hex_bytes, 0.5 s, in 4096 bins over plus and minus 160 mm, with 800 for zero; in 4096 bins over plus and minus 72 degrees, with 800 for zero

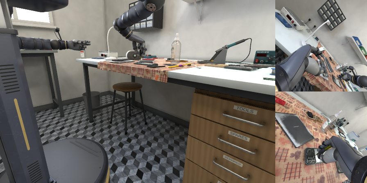R 16 34 961, 15 99 5, 95 -15 26, 4, tips 14 38 124, 24 58 126, 6 57 125, -10 43 56, -22 42 51. L -382 -48 1110, 97 0 -24, -24 0 -97, 35, tips 15 -22 124, 24 -72 125, 6 -72 125, -10 -40 66, -22 -39 59. Base. Camera 856, 0 29 96, 100 0 0

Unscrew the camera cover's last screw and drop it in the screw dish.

7FF7EA81F80781A7A8FFF80D80D800800800800800800800800800800800800800800800800800800800A3C800800800800800800800800800800800800800800800800800800
